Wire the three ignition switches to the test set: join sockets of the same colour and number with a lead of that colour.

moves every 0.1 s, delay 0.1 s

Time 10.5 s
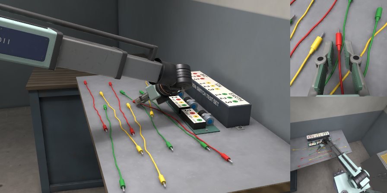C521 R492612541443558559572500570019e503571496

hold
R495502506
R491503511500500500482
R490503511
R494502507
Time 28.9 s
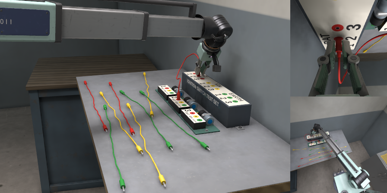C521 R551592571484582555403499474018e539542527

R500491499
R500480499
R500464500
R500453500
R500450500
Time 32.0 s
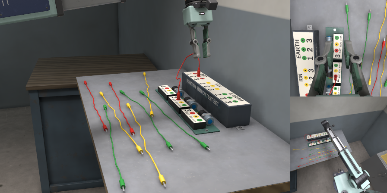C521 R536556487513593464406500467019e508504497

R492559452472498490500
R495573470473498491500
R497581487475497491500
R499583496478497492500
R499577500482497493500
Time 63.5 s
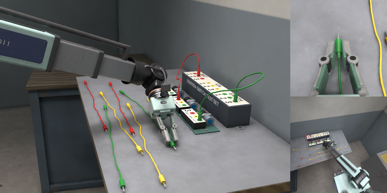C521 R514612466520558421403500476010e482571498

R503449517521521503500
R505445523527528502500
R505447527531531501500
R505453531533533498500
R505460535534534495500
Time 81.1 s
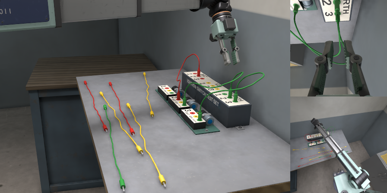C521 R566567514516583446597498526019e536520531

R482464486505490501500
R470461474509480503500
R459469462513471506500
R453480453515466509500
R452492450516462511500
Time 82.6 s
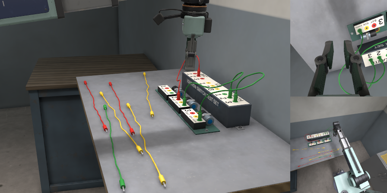C521 R524560471494600500502500600019e504506464

R466525464493457521500
R466525465491457520500
R465527465489457519500
R464527465487457518500
R463528465485457516500
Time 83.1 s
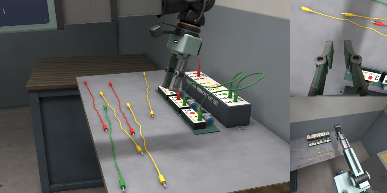C521 R511570456471594480445500584019e503517461

R462528464483458514500
R461529463481458512500
R460530462480459510500
R459532461480459508500
R459535461480460505500
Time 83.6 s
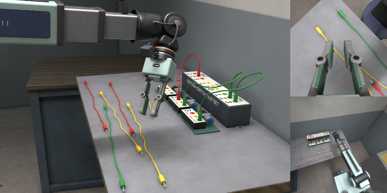C521 R495582442476579443408501539019e485534466

R460539463482462503500
R466541469484468501500
R475541477487474500500
R485536486491482499500
R492529494495489499500
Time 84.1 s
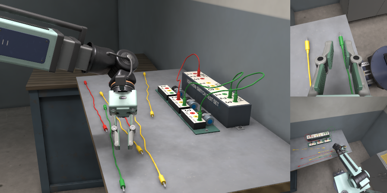C521 R481597428507561421400500491019e455554463

R497519498
hold
hold
hold
hold
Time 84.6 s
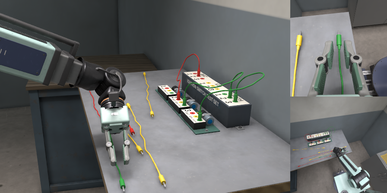C521 R479605426515557419402500482019e450562462

R501509491
R503517482
R503524478
R503524482
R501518489
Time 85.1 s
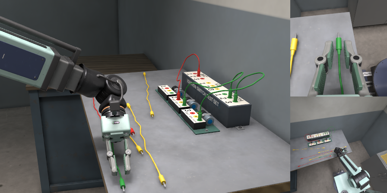C521 R480610421515557419402500482019e450565459

R501510495
hold
R500502499500500500481
hold
hold
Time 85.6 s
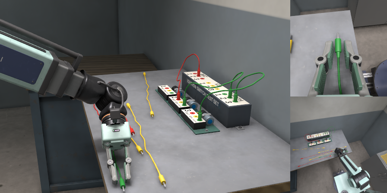C521 R480613419515557419402500482014e451569457

hold
hold
hold
R503489503502501500500
R504476509504502500500
R507460524508507501500
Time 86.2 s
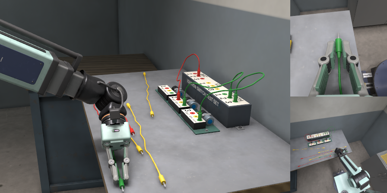C521 R480613419515557419402500482011e451568457

R510450540512512502500
R514447555517517502500
R516448563520520501500
R517453568522522500500
R518459572524523498500
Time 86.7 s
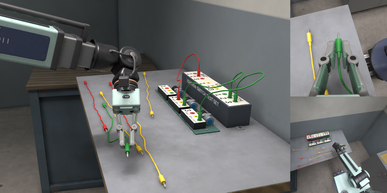C521 R484595435502571429400501498011e461548465

R518467575525525497500
R518475576526526495500
R519483577527526493500
R519489578527527490500
R518495579527527488500
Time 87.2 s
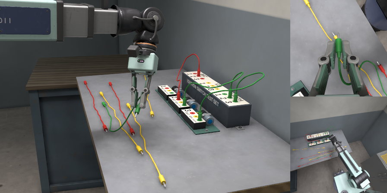C521 R491582464487590459405501531011e476529476

R517499579526528487500
R517501579525528485500
R517502579524528483500
R517503580522528481500
R516503580521527480500
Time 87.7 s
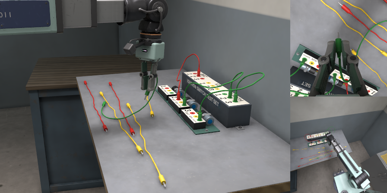C521 R498581495497600495423501564011e478523485

R516503581519526479500
R516504582517525478500
R518505584515524478500
R519507585513523478500
R523513582511522479500
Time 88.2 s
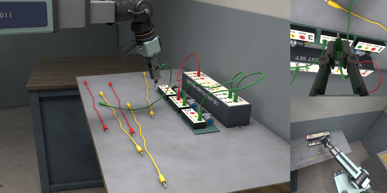C521 R504582527527595515451500587011e469527502

R526520576509519481500
R529530558506514486500
R529537538504509491500
R523536520
R516531509
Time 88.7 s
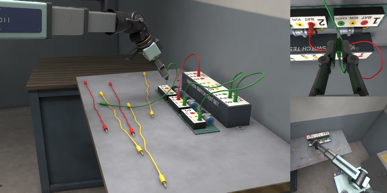C521 R515591553552584515473499596011e468539527

R508520503
R503510501500500499500
hold
hold
hold
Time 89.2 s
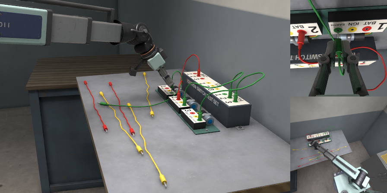C521 R519599556554583515474499597011e471547529

R501504500
R501507500501500500500
R501509500
R500508500
R500505500
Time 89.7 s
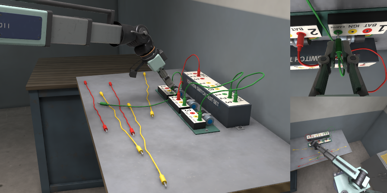C521 R519600556554582516474498597011e471549529

hold
R500502500500500501500
R500502500
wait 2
R500509500
R500516500
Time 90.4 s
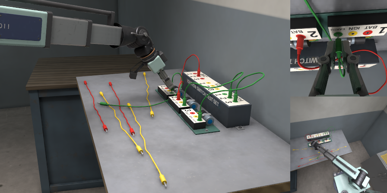C521 R519601556554582516474498597011e471549529

R500520500
R500520500
R500519500
hold
R500508500
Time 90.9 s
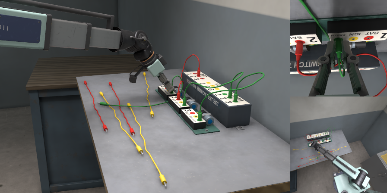C521 R519604556556581517474497597011e470553529

R500502500
R500499500
R500498500
hold
R500498500
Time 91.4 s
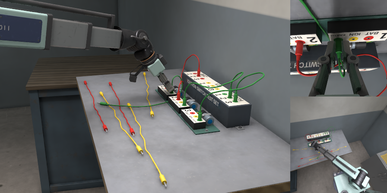C521 R519604556554582516474498597011e471552529

hold
hold
R500498500500500500510
R500499500500500500508
hold
hold
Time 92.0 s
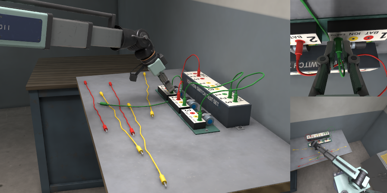C521 R519604556554583516474498597020e471551529

hold
hold
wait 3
R496489499
R491476498
R482459496499502503500
